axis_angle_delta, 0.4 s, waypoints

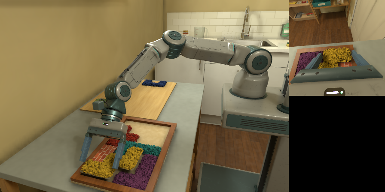R 515 614 56, -1 71 -70, 100 1 0, 97. Base. Camera 222 1031 469, 31 -87 -39, -95 -32 -2

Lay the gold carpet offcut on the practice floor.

position: -0.1 0.0 -0.1; gripper: 8.7
base: 0.0 0.0 0.0
